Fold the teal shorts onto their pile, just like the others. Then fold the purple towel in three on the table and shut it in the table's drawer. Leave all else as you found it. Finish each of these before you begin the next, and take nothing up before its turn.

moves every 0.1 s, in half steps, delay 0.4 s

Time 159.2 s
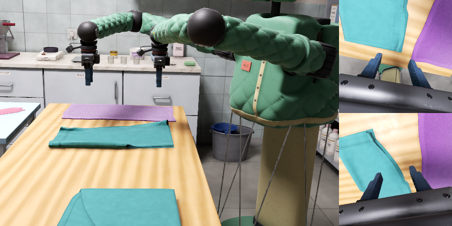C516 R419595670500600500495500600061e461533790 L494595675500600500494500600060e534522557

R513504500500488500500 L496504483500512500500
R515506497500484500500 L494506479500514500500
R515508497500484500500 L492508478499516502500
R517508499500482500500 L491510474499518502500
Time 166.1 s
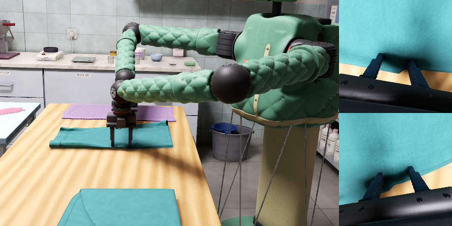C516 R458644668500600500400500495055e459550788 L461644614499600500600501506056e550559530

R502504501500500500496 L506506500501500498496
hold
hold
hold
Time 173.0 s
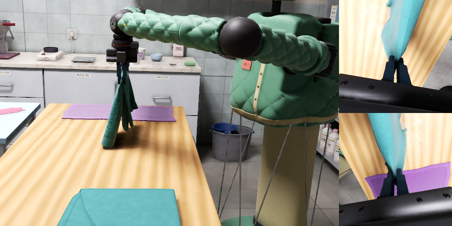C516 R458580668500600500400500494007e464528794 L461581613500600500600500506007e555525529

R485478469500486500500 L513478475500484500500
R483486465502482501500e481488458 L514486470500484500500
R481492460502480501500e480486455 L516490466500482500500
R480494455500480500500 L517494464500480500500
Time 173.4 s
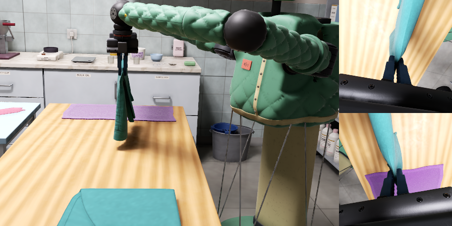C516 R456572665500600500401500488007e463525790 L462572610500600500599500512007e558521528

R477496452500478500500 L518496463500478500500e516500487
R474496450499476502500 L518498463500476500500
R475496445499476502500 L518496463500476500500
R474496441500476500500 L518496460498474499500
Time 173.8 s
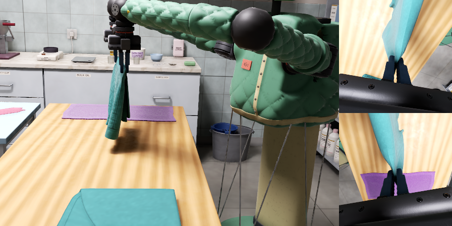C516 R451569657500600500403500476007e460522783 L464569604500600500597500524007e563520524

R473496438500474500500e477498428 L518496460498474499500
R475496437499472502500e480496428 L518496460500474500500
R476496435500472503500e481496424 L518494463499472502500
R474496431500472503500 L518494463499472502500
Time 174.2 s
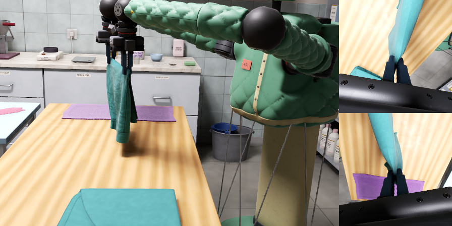C516 R445569646501600500409500460007e456521772 L467569596500600500591500540007e569519520

R473496430499472502500 L515496463500472500500
R475496430500472500500 L514498465500472500500
R475496430500472500500e487504416 L514498465500472500500e515502492
R478496427499472502500e490504413 L513496466500472500500
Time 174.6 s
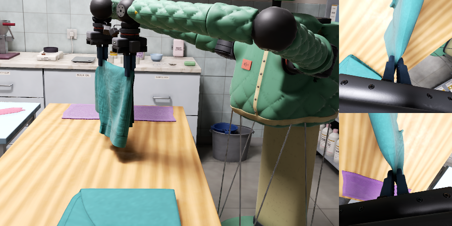C516 R439569632500600500419501442007e452519758 L471569587500600500582500558007e575518516

R481494429499474502500e491508417 L513494469500472500500
R483494431499474502500e492510413 L512494471500474500500
R481496432499474502500e495510412 L510496472500474500500
R484498435499476502500e498510415 L508496472500476500500
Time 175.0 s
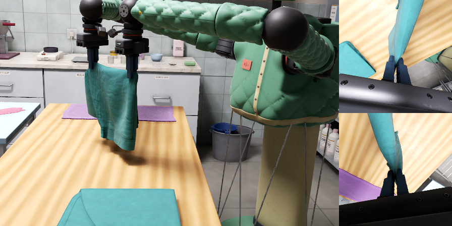C516 R433569619501600501431501428007e449519742 L473569581500600500569500572007e580518512

R486496436499478502500e500512416 L506496474500476500500
R486494439499478502500e501512418 L507496477500478500500
R489496444500478500500e505510423 L507496480500480500500
R492498451500480500500e505514426 L504496483500480500500
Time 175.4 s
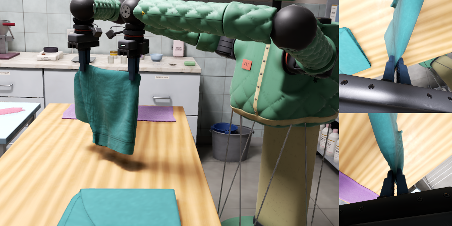C516 R428569601501600500449500414007e448519727 L475569573500600500551500586007e585517510

R492496454499484502500 L503496484500482500500
R492496460499486502500 L502496486498484499500
R496496465500486503500 L502498488498486499500
R496494471499488502500 L501496493499490502500
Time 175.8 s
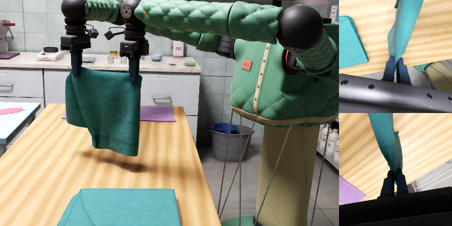C516 R424569588501600500464501407007e449520713 L476569568500600500536500593007e588516509

R498494477499490502500 L502496494499492502500
R499496486500494500500 L503496497500494500500
R499496492500496500500 L503496500500496500500
R500496497 L502496501
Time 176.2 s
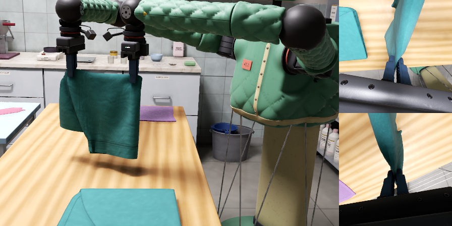C516 R423569578500600500475500403007e450521703 L476569564501600500525500597007e589516508

hold
hold
hold
hold
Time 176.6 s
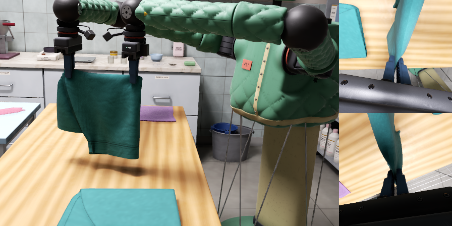C516 R422569574500600500480500402007e451521698 L476569563500600500520500598007e590516508

R502496504 L500496503
R500496506 L499496504
hold
hold
hold
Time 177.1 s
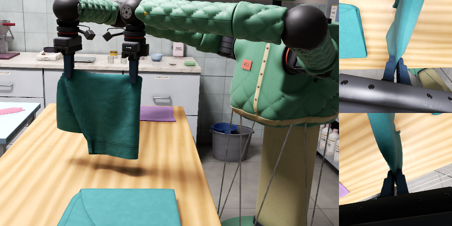C516 R422569574500600500480500402007e451521698 L476569563500600500520500598007e590516508

hold
B501501501
B503504502
B506507503
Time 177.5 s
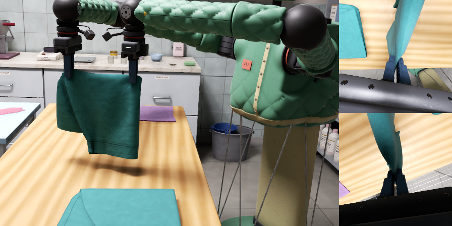C516 R422569574500600500480500402007e451521698 L475569563500600500520500598007e590516508

B508509505
B510511507
B513514508
B515516509
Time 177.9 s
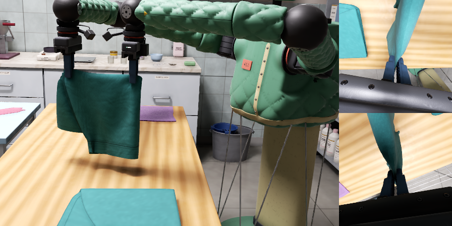C516 R422569573500600500480500402007e451521697 L476569562500600500520500598007e590516507

B517518510
B518520511
B520522512
B521524513
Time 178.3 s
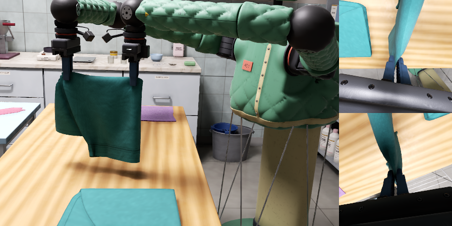C516 R423569563500600500482500402007e450522687 L477569553500600500518500598007e592516500

B522525514
B523526514
B525528515
B525528516
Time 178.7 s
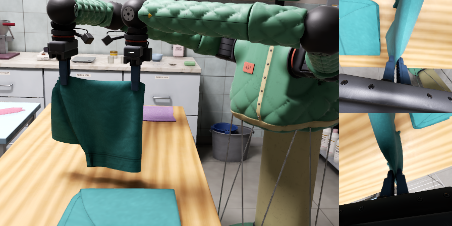C516 R425569544500600500485500401007e448521670 L480569536500600500515500599007e597516487

B525528516
R503496503 B525528515
B525528515
B525528516
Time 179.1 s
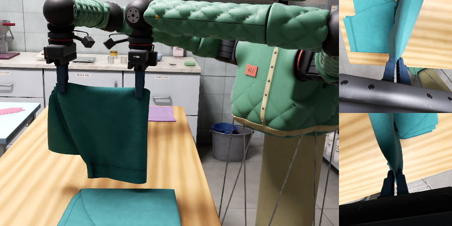C516 R430569521500600500490500401007e447521647 L484569515500600500511500599007e603516471

B525528516
B524528515
B523526514
B522524514
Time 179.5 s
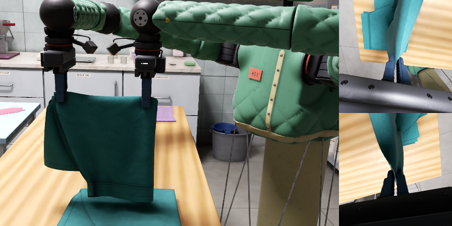C516 R435569495500600500494500400007e446521622 L490569492500600500506500600007e611516454

B521523513
B519521511
B517520510
B515517510
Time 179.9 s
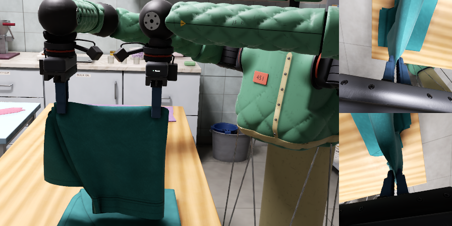C516 R442569471500600500499500400007e447521598 L497569470500600500501500600007e620516438

B514515509
B512513507
B509510505
B507507504
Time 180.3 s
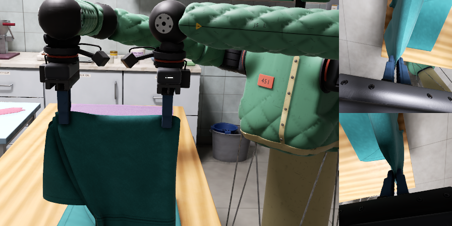C516 R448569452500600500503500400007e449521580 L503569453500600500498500600007e627516425

B504505503
hold
hold
hold
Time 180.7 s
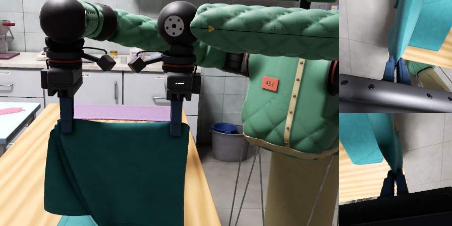C516 R452569440500600500505500400007e450521568 L507569442500600500496500600007e631516417

hold
hold
hold
hold
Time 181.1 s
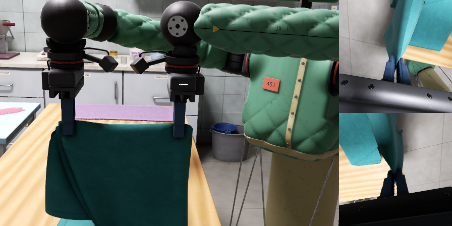C516 R454569438500600500505500400007e450521566 L508569440500600500495500600007e633516416

hold
hold
hold
hold
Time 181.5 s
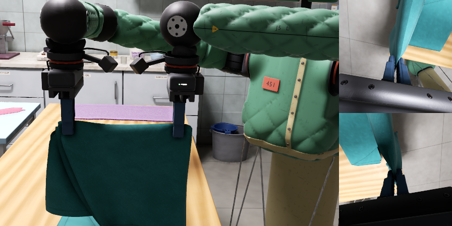C516 R453569438500600500505500400007e450521565 L508569440500600500495500600007e633516416

hold
hold
R502496504
hold
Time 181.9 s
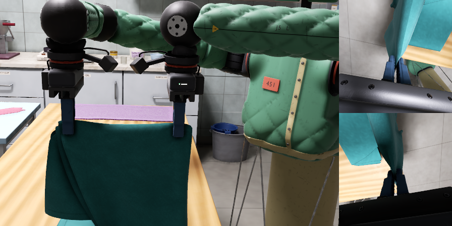C516 R453569438500600500505500400007e450521565 L508569441500600500495500600007e633516416

hold
hold
hold
hold
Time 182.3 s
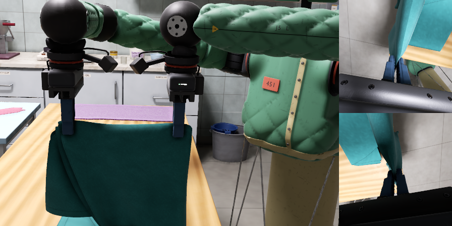C516 R453569438500600500505500400007e450521566 L508569440500600500495500600007e633516416

hold
hold
hold
hold
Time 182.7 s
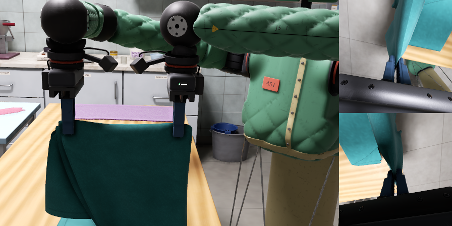C516 R453569438500600500505500400007e450521566 L508569441500600500495500600007e633516416

hold
hold
hold
hold
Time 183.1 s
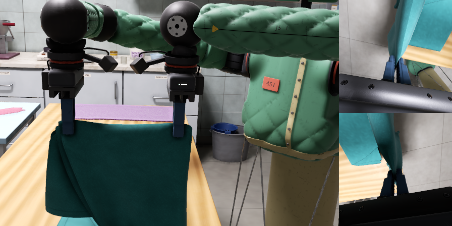C516 R453569438500600500505500400007e450521566 L508569440500600500495500600007e633516416

hold
R501500498 L501500498
R501504493 L502502494
R501508490 L502506491
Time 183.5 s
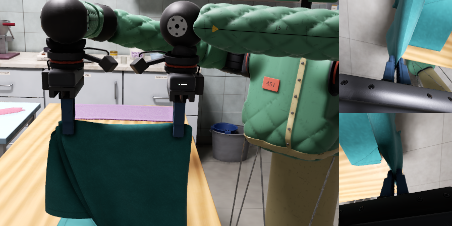C516 R453569438500600500505500400007e450521566 L508569440500600500495500600007e633516416

R503508490 L502506488
R503506490 L502506488
R503506490 L502506491
R502506491 L502508491
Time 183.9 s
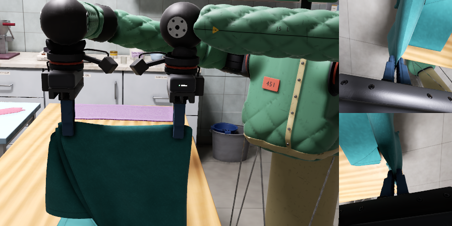C516 R453570437500600500505500400007e451522565 L508570440500600500495500600007e633517416

R501508490 L501508490
R501508490 L501508490
R501510490 L501510490
R502512491 L502510491
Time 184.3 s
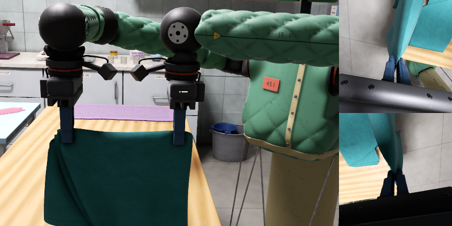C516 R454572434500600500505500400007e452523562 L509572437500600500495500600007e633518415

R501512493 L502510491
R501510496 L502510494
R501510496 L501512496
R501512498 L501512498
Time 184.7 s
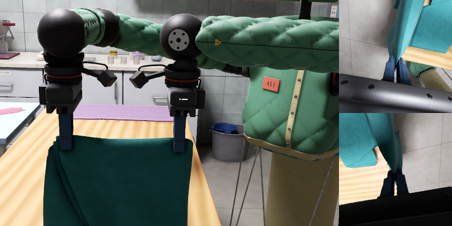C516 R454575432500600500505500400007e453525559 L509575434500600500495500600007e634520415

R500512500e511514478 L501512498
R500512503 L502512501e487512500
R502512504 L502512504e484512500
R501514508 L500512506e484512500
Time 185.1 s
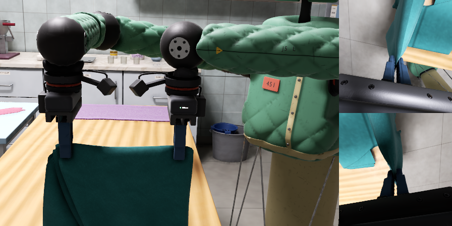C516 R454578430500600500505500400007e453527557 L509578432500600500495500600007e634522414

R499514510 L501516508
R500516513 L500516513
R500516516 L500516516
R500518518 L499516517
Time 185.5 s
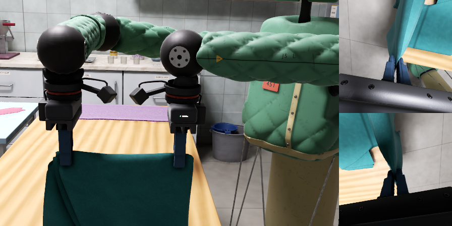C516 R454582429500600500505500400007e453528557 L509582431500600500495500600007e635523414

R499516520497500500500 L499516520497500500500
R499518523494500500500 L501518524494500500500
R500518528493500499500 L500518528494500500500
R500520531493500499500 L499518533493498499500
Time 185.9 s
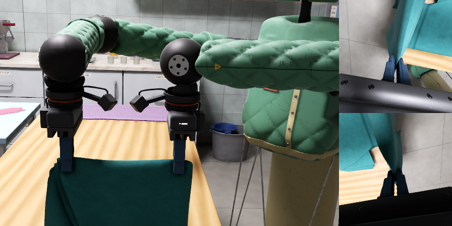C516 R454586431500600500505500400007e452530559 L509586433500600500495500600007e634525413

R497520534492500501500 L499520536490500499500
R499522538490498499500 L499522538490500499500
R499522541488498498500e479524540 L501524540488500498500e465502507
R500524544487500500500e480524546 L498524543487500500500e461498509
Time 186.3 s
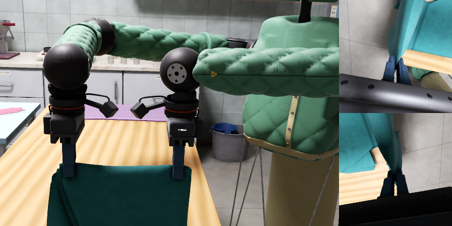C516 R454591436500600497505497400007e448533565 L509591438500600497495503600007e633526413

R498524546487500500500e480528546 L498522546487500500500
R499526548486500498500e479532553 L500526550487498500500
R499526548486500498500 L499526551487500500500
R499528554487500500500 L499528554486500498500
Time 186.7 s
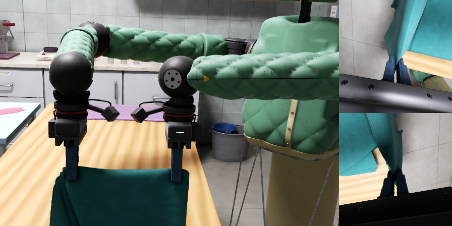C516 R453597443500599490506490401007e443536576 L508597445501599489495511599007e628526414

R501530555487500500500 L501530555486500498500
R499530557487500500500 L499530557487500500500
R501530558488498498500 L501530558489500501500
R501530558488498498500e490528565 L501532558490500499500
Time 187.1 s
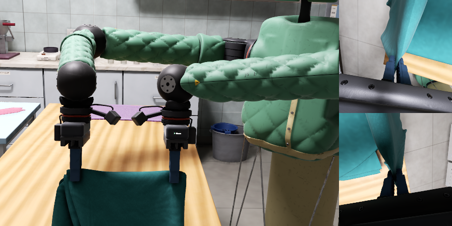C516 R453603453501598479505479402007e437540591 L508603456501598480495520598007e621524417

R501528558490500499500 L501530558490500499500e437510525
R501530561492500501500 L501530561490500499500
R501530561492500501500 L501530561490500499500
R499532560493500499500 L501532561493500499500
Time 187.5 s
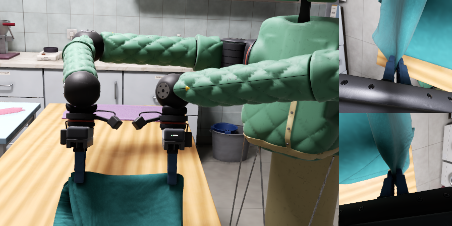C516 R452610466501596470505470405007e434546607 L507610468501595470495530595007e610525420

R501530558493500499500 L499530560494500500500
R501528555494500500500 L499528557494500500500
R501528555496500499500 L502530557e446520530
R501528555496500499500 L502528554497500500500e450520528
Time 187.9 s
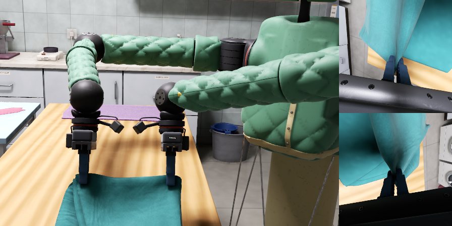C516 R452618479501593464505464407007e432550623 L507618481502593463496537593007e598526425

R502528554 L500526552497500500500
R500524550 L502524551
R501522545 L501524545
R501522543e505506528 L501520543
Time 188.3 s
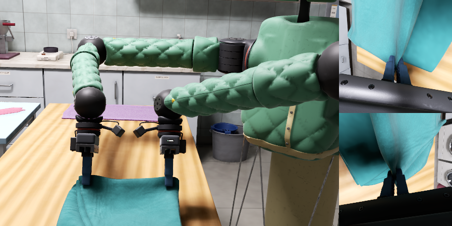C516 R451625491502591459505459409007e433554637 L506625494502591459496541591007e586529431

R502516535 L502516535
R500508521 L502510523
R502502507
L503498503500500500500
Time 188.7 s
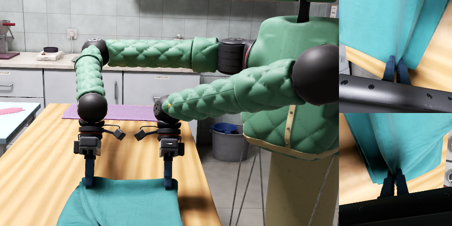C516 R450631503502591458505458409007e434557649 L505631504502591458496542591007e577534436

R503498500500500500500 L503500500
hold
hold
hold
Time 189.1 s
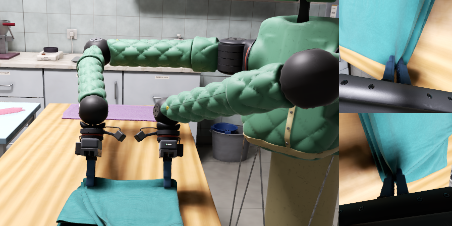C516 R450634507502591458505458409007e435557653 L505634509502591458496542591007e574536439

R503494503500500500506 L503496503500500500506
R502492504499500502519 L503494503500500500519
R503492505 L503492505
R503490505500500500512 L503490505500500500513
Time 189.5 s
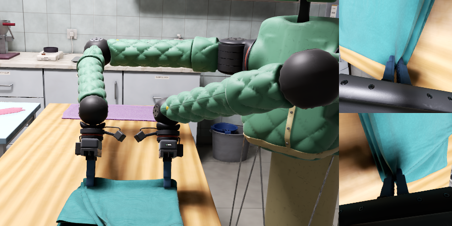C516 R450634507502591458505458409007e435557653 L505634509502590457496543590007e573536439

R503490505 L503490505
R503490505500500500503 L502492504
R502488510 L502490510
R503486515500500500503 L503486515502500501505
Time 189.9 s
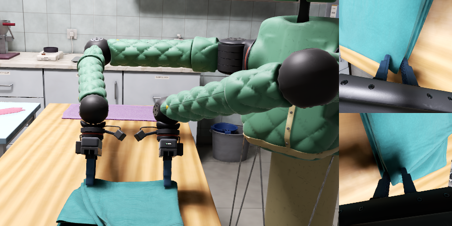C516 R450633508502590457505457410036e435557654 L505633510502590457496543590036e573536439

R502482523 L502480523
R501478524 L501478524500500500503
R501476527 L501478527
R502478525502500501505 L501480527
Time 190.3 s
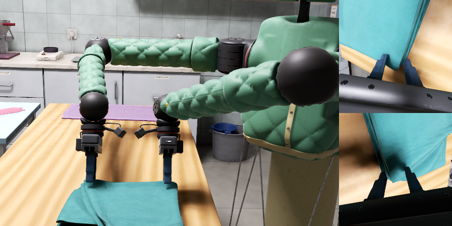C516 R450631510502590458505457410044e436557656 L505631512502590457496543590044e572535440

R502482523 L501482524
R502484520 L501484517500498500503
R500480516501506498500 L505480509
R498476514505514497500 L509476502502500501500e504490498
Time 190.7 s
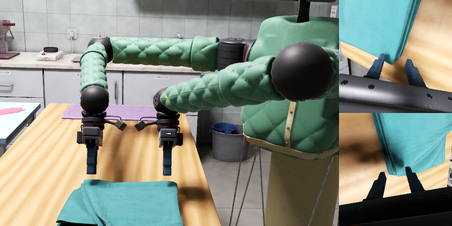C516 R450627515502591458505458410049e437556662 L505627517502591458496542591047e570533442

R497472516507518495500 L510474501504502501500e509488495
R496470517507520495503 L510470498506500500500
R493466520507524495500e500488503 L511466499506500500500
R495462522508526496504e502484501 L511464499507500501503
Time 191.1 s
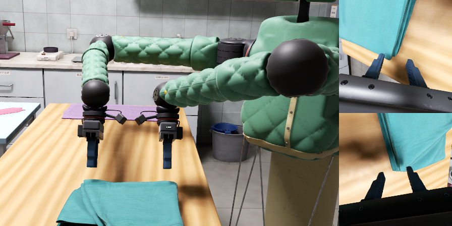C516 R449624519501591459501459409049e439555666 L505624520502591458495542590050e568532444

R493462523509528495500e500486500 L513462500506500502500
R495462525511528493500 L514462499506500500503
R492456525511530493500 L511458499506500500500
R492458528511532493500 L511458499507500501500
